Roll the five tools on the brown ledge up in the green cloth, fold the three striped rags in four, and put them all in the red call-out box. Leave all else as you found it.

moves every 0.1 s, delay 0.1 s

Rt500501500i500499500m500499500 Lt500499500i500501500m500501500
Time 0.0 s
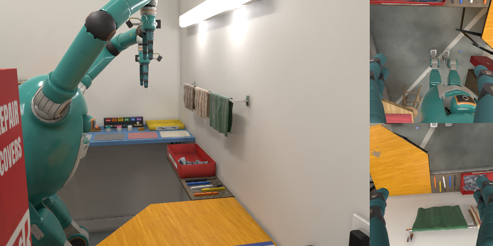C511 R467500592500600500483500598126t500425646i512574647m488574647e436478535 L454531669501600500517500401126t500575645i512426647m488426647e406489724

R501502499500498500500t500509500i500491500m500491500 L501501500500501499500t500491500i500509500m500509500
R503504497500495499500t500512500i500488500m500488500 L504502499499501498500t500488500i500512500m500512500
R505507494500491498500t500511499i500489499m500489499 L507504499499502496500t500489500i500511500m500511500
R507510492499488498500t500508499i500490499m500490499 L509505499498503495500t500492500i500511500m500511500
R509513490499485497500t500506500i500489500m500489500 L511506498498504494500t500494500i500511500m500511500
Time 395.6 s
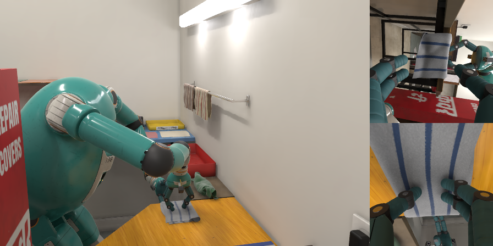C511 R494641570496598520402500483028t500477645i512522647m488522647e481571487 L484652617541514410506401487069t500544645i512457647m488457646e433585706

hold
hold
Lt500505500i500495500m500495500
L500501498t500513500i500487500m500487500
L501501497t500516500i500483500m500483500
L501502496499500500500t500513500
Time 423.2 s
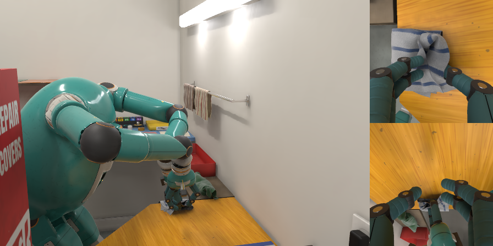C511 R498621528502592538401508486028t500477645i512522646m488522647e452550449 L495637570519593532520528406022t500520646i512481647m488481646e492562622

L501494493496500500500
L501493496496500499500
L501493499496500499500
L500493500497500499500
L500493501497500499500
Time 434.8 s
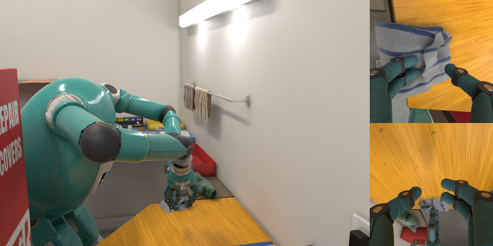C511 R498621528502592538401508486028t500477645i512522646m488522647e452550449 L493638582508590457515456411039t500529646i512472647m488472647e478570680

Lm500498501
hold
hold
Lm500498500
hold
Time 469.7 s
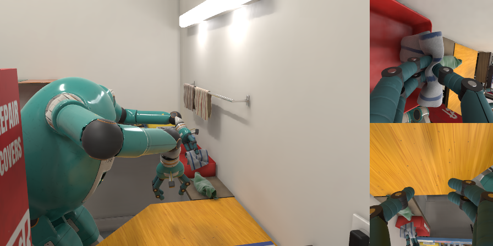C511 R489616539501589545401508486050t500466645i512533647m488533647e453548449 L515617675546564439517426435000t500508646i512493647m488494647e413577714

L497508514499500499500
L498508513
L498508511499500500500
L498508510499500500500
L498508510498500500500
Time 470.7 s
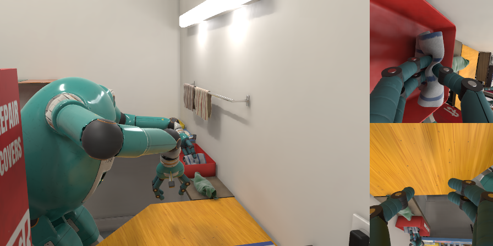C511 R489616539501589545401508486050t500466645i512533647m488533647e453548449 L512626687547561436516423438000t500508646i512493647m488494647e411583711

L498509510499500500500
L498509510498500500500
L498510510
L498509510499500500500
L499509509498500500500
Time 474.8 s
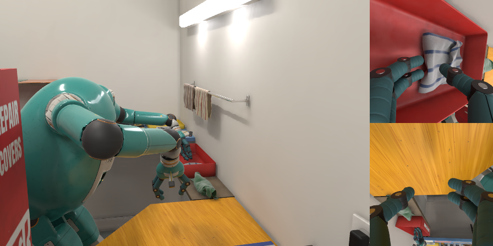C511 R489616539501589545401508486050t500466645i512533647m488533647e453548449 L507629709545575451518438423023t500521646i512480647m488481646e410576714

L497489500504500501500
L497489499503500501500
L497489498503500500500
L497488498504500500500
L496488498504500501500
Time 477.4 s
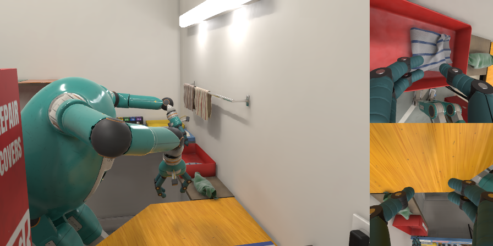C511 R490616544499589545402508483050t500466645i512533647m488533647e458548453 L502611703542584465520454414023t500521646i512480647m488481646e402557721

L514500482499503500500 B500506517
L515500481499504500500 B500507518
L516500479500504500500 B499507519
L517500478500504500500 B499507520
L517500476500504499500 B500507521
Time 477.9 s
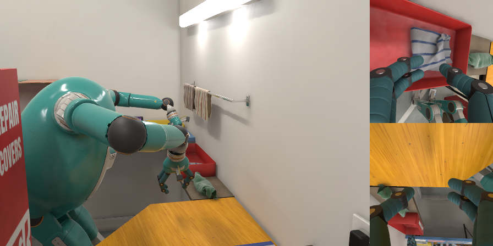C511 R492616555496590544403508476050t500466645i512533647m488533647e465548461 L502611703542584465520454414023t500521646i512480647m488481646e402555725

L519500475500504499500 B500508522
L520500475500505500500 B500508522
L520500475500505500500 B500508523
L520500474500505500500 B500509523
L520500473500505500500 B499509524
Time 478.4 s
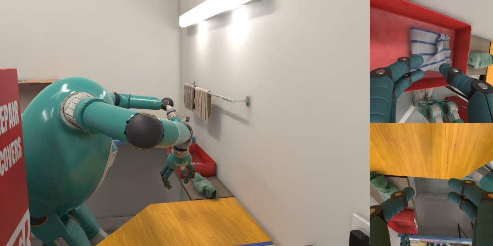C511 R494616567492590544406508468050t500466645i512533647m488533647e475548471 L502611703542584465520454414023t500521646i512480647m488481646e402558730

L520500473499505500500 B499509524
L520500473499504500500 B500508524
L520500473500504500500 B500508524
L520500474500505500500 B500508523
L519499475500505500500 B500508523
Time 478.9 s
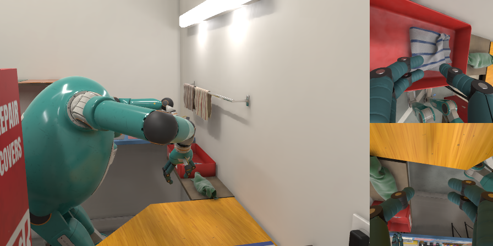C511 R494616581488589543409508459050t500466645i512533647m488533647e484548484 L501611703542584465521454414023t500521646i512481647m488481646e402566733

L518500476500505500500 B500508522
L518500476500504500500 B500508521
L517500477500504500500 B499508520
L516500479500504499500 B499507519
L514500481500503500500 B500506518
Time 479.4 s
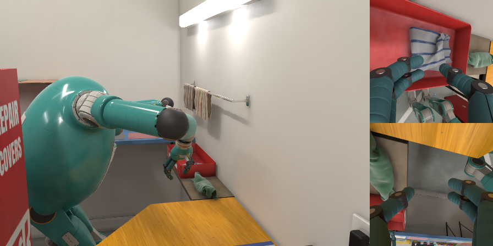C511 R493616594485590542412508452050t500466645i512533647m488533647e492548496 L501611703542584465520454414023t500521646i512481647m488481646e403571734

L514499482500503500500 B500506516
L513500484500503500500 B500505514
L511500486500503500500 B500505513
L509499488 B500504512
L508500489500502500500 B500503510
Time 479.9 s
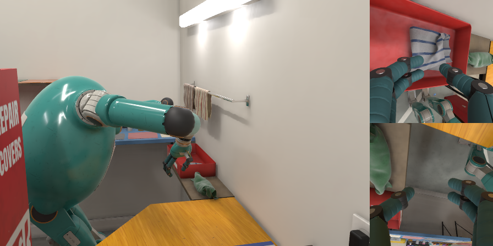C511 R492616602483590541415508447050t500466645i512533647m488533647e496548505 L501611704542584465521453414023t500521646i512481647m488481646e403573735

L506501491 B500503508
L505500493 B500502506
L503500496500501499500 B500501504
L502500498
hold
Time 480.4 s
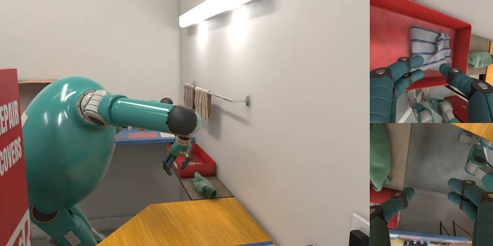C511 R492616606482589541417508445050t500466645i512533647m488533647e498548509 L501611704543583465520453414023t500521646i512481647m488481646e403574735

hold
hold
R500494503500501499500t500505500i500495500m500495500 L497495500499498500500t500504500i500496500m500495500
R501488506500502497500 L493489499498496500500t500508500i500491500m500491500
R501481510500503495500t500502500i500499500m500499500 L489482498497493500500
R502476513500504494500t500507499i500494499m500494499 L487477498495491500500
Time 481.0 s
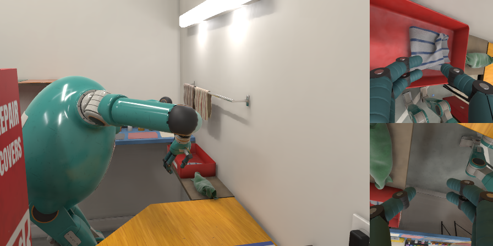C511 R492613607484590541416509447044t500469646i512530647m488530647e499547510 L500609703544583465523452415030t500524646i512477647m488477646e401574735

R503472516501504493500t500504499i500497499m500497499 L486473498494489500500
R503469517501505492500t500508498i500494499m500493499 L486471498494488501500m500499500
R504468517500505492500t500498501i500502501m500502501 L488470498494488501500
R504468518500505492500m500503501 L490470499494489500500
R504467518500505492500 L491470499494489500500
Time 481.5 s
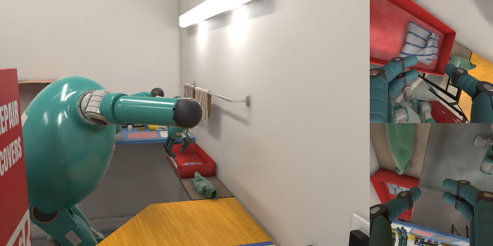C511 R494598615500590543414521454032t500475644i512525646m488525646e503543517 L492594702551580467539444427039t500529646i512472647m488472646e393567739

R505467518500505492500t500498500i500501500e510486523 L493469499494488500500
R506468518501506492500e508483524 L495469499494488500500
R506469518501506492500 L496469499494488500500
R506468518500505492500 L496469500494488500500
R506468519500505493500 L497471499494488501500
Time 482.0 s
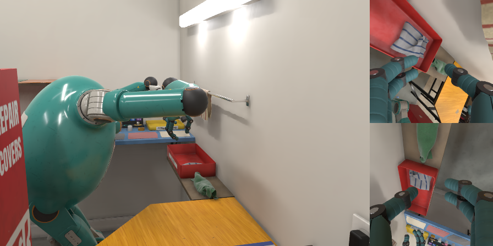C511 R497580625518589543414535463040t500471645i512528647m488528647e508535529 L489577702559576471554437444040t500529646i512472647m488472646e389560742

R506468519501505492500 L499470500494488500500
R507469518501505492500 L501470500494489500500
R507468518500505492500 L502469500494489500500
R508468519500506492500 L505469501494488500500
R508468519500506492500 L508470501494488500500
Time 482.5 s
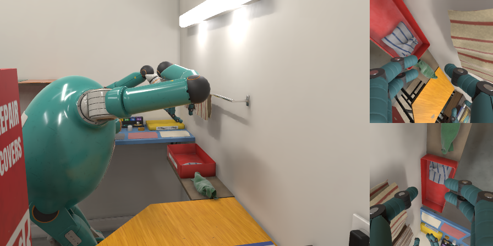C511 R501562635534585541417547472040t500471645i512528647m488528647e510526544 L489560702564573476564432465040t500529646i512472647m488472646e390552742

R509469519501505492500e496479525 L510470501494488501500
R510469519501505491500e495478523 L512470501494488501500
R510468518500505491500 L514469502495488500500
R510468519501505492500 L516469502495488500500
R511469519501505492500 L518471502494488500500
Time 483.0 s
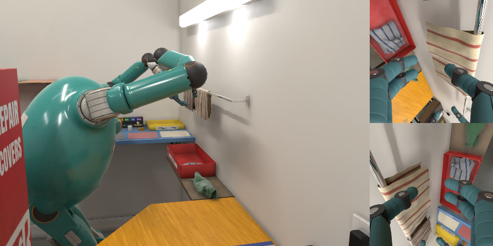C511 R507544645551578537422560480040t500471645i512528647m488528647e508515558 L494543703569571483570429489040t500529646i512472647m488472646e400545741

R511471518500505492500 L519473502495489500500
R509474516500505493500 L517475502496491500500
R507480512501503495500 L514481502497492499500
R505486508501502496500 L510486502497494499500
R503493504 L506493501
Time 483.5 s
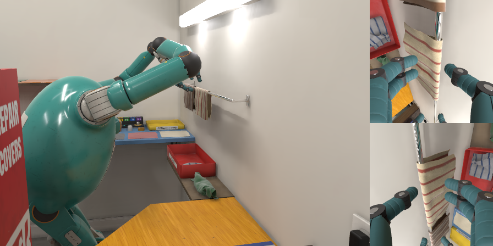C511 R512529654563571532429569487040t500471645i512528647m488528647e504507569 L503529704571569490570429509040t500529646i512472647m488472646e412538737

hold
L500500500
R500500500
hold
R502502501 L501501500
R504504501 L503503500500499500500
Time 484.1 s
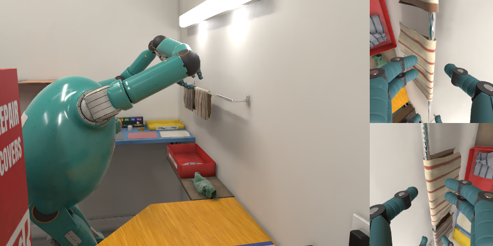C511 R513528655565569532430571488040t500471645i512528647m488528647e503507570 L505528704572569491569429512040t500529646i512472647m488472646e414537737

R507506500 L505505500
R509507500500499500500 L506506500500499500500
R510508501 L507508501
R511508502500499500500 L508509501500499500500
R511509502 L508509501500498500500
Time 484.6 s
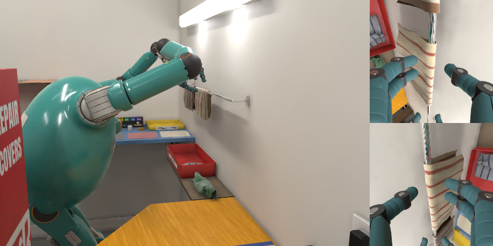C511 R517531656564569533430571487040t500471645i512528647m488528647e504509569 L508531705572569492569429513040t500529646i512472647m488472646e415538736

R511510501500499500500 L509509500
R510510501 L509509500501499500500
R511510501500499499500 L509509501501499500500
R511510502 L509510502
R510510502 L510510502
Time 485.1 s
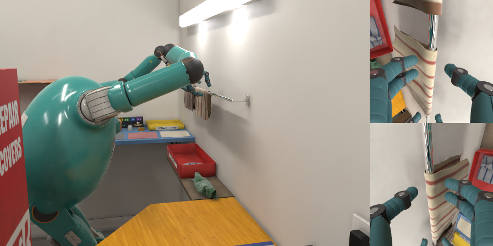C511 R523536656564569534431571486040t500471645i512528647m488528647e506513568 L513536705572569494569429514040t500529646i512472647m488472646e417540735

R509510501 L510509502
R508508501 L508509501
R506506501 L506507501
R504505501 L505505501
hold
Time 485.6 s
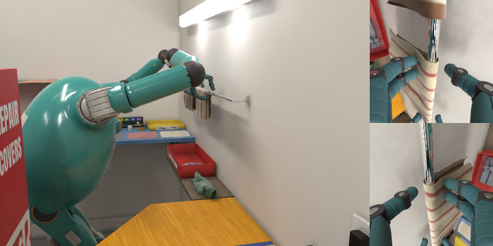C511 R528541657564569534431571486040t500471645i512528647m488528647e507516567 L517540706572569494569429514040t500529646i512472647m488472646e419543734

R501501500
hold
hold
hold
hold
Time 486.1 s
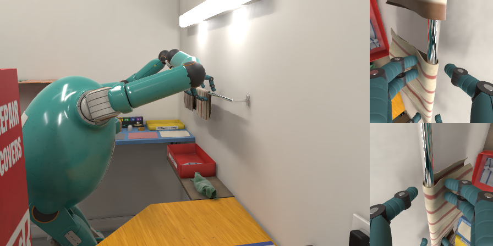C511 R528541657564569534431571486040t500471645i512528647m488528647e507517567 L518541706572569494569429514040t500529646i512472647m488472646e420543734

Rt500505500i500495500m500494500 Lt500494500i500506500m500505500
hold
Rt500505500i500495500m500494500 Lt500494500i500506500m500505500
Rt500505500i500495500m500494500 Lt500494500i500506500m500505500
Rt500505500i500495500m500494500 Lt500494500i500506500m500505500
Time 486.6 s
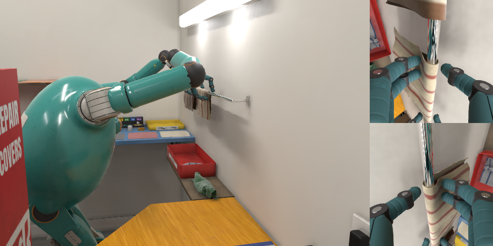C511 R528541657564569534431571486029t500476645i512523647m488522647e507517567 L518541706572569494569429514028t500522646i512478647m488477646e420543734

Rt500505500i500495500m500494500 Lt500494500i500506500m500505500
Rt500505500i500495500m500494500 Lt500494500i500506500m500505500
Rt500505500i500495500m500494500 Lt500494500i500506500m500505500
Rt500505500i500495500m500494500 Lt500494500i500506500m500505500
Rt500505500i500495500m500494500 Lt500494500i500506500m500505500
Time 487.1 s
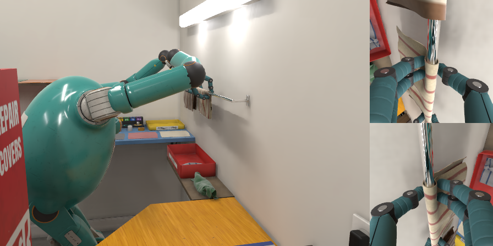C511 R528541657564569534431571486013t500484645i512515647m488513647e507517567 L518541706572569494569429514010t500513646i512486647m488485647e420543734

Rt500505500i500495500m500494500 Lt500494499i500506499m500505500
Rt500505500i500495500m500494500 Lt500493499i500506499m500505500
Rt500505500i500495500m500493499 Lt500493499i500506500m500505500
Rt500506500i500494500m500492499 Lt500498499i500505500m500506500
Rt500501499i500494500m500492499 Li500506499m500507499
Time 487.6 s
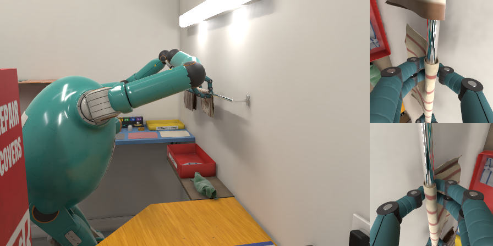C511 R528541657564569534431571486003t500488646i512509647m488508648e507517567 L518541706572569494569429514001t500510647i512493647m488489647e420543734

Ri500494499m500497498 Li500506499m500508499
Rt500504498i500496499m500494497 Lm500508498
Rt500509497i500497498m500492496 Li500502499m500506498
Rt500512496i500495497m500490496 Lt500492497i500505498m500506497
Rt500513495i500494497m500488495 Lt500489495i500507496m500508496
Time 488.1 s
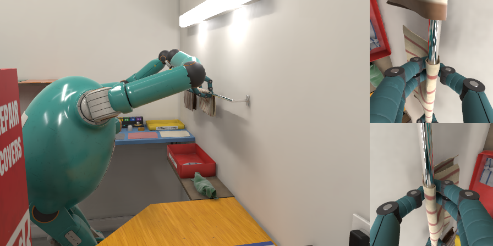C511 R528542657564569534431571486000t500488646i512504647m488507648e507517567 L518541706572569494569429514000t500511647i512496648m488492648e420543734

Lt500487495i500509496m500510496
Lm500510496
Lt500488495
hold
hold
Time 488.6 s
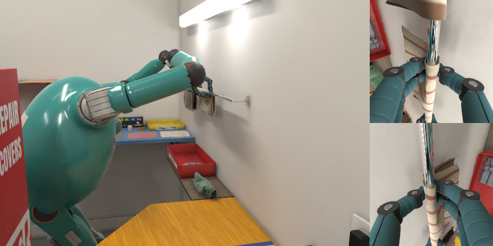C511 R528541657564569534431571486000t500489646i512505647m488507648e507517567 L518541706572569494569429514000t500510647i512496647m488492648e420543734

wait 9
L499499500
L498498500
hold
hold
R499499500m500489495 Li500508496
R498498500t500507496i500498498m500494496 L497497500t500493497i500503498m500505497
R497497499t500500498i500505499m500502498 L496496500t500501498i500495499m500498498
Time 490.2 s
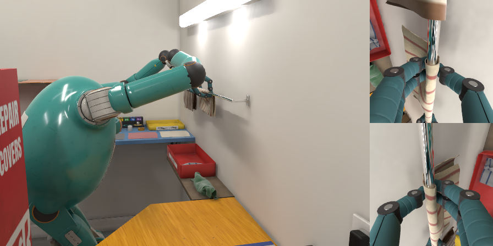C511 R528541657564569534431571486000t500489646i512505647m488507648e507517567 L518541706572569494569429514000t500510647i512496647m488492648e420543734

R496497499501500500500t500495499i500509500m500507498 L495494499t500505499i500490500m500494499
R495495499t500495500i500510501m500507499 L494493499t500506499i500490500m500494499
R495495499t500496500m500506499 L494494499i500492499m500496498
Ri500503500 L496497500
R499499500t500500499m500501500 L498499500m500500499
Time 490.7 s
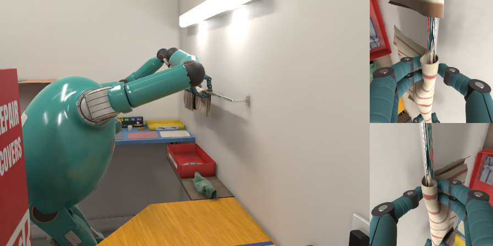C511 R526540657564569534431571486015t500483646i512515647m488515646e507516567 L515538706572569494569429514015t500516645i512484647m488485646e419542735

Rt500501500m500499501 Lt500499500m500499500
Rt500502499i500498499m500499500 Lt500496499i500503500m500502500
Rt500505499i500495499m500497499 Lt500493498i500506499m500505499
Rt500508497i500493498m500495498 Lt500501501i500502501m500501501
Lt500499500i500501500
